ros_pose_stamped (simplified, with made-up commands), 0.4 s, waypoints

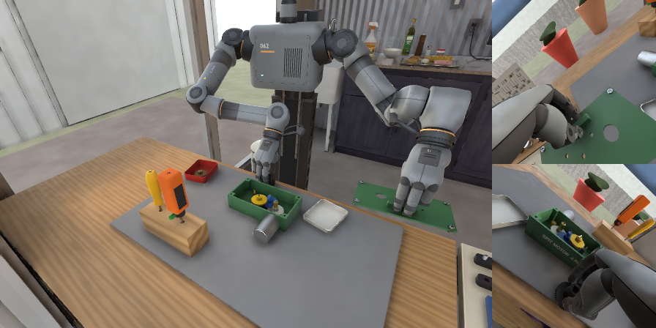R 458 69 36, -1 0 -100, 99 -16 -1, 21, tips 17 25 124, 25 68 125, 6 58 125, -13 40 67. L 615 446 163, 0 0 -100, -99 16 0, 6, tips 18 -37 124, 25 -60 124, 6 -58 124, -13 -38 60. Camera 1143 325 548, -76 -38 -53, -42 91 -4
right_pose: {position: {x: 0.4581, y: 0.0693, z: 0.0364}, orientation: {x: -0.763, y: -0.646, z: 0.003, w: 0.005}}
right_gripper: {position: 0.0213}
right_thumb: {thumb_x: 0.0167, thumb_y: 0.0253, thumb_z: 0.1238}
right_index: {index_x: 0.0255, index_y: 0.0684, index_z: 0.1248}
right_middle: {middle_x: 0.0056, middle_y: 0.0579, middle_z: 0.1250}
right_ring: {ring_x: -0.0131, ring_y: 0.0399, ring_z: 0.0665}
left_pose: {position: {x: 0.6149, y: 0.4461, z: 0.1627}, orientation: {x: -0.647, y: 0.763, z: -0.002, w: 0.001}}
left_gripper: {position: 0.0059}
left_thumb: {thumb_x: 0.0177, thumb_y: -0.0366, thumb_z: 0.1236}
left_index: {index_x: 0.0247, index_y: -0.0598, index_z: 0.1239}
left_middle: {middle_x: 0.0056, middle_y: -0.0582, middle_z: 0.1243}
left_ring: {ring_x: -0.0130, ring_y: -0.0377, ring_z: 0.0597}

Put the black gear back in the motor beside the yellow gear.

right_pose: {position: {x: 0.4742, y: 0.0679, z: 0.0957}, orientation: {x: -0.762, y: -0.648, z: 0.001, w: 0.005}}
right_gripper: {position: 0.0002}
right_thumb: {thumb_x: 0.0173, thumb_y: 0.0349, thumb_z: 0.1218}
right_index: {index_x: 0.0253, index_y: 0.0635, index_z: 0.1240}
right_middle: {middle_x: 0.0056, middle_y: 0.0551, middle_z: 0.1229}
right_ring: {ring_x: -0.0131, ring_y: 0.0399, ring_z: 0.0635}
left_pose: {position: {x: 0.6156, y: 0.4461, z: 0.1644}, orientation: {x: -0.643, y: 0.766, z: -0.005, w: -0.002}}
left_gripper: {position: 0.0000}
left_thumb: {thumb_x: 0.0218, thumb_y: -0.0662, thumb_z: 0.1103}
left_index: {index_x: 0.0237, index_y: -0.0463, index_z: 0.1193}
left_middle: {middle_x: 0.0056, middle_y: -0.0440, middle_z: 0.1174}
left_ring: {ring_x: -0.0133, ring_y: -0.0380, ring_z: 0.0592}
